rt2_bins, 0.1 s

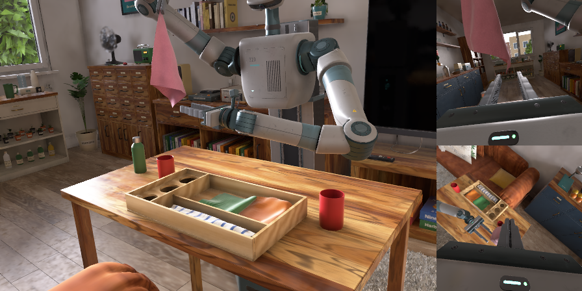R 551 -165 566, 57 24 -79, 53 -84 12, 2. L 498 -127 226, 0 -99 11, -100 0 -1, 45. Base. Camera 1425 802 460, -73 -63 -28, -64 77 -6

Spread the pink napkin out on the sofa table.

0 128 128 128 128 128 128 250 128 119 129 128 128 128 165 128 128 128
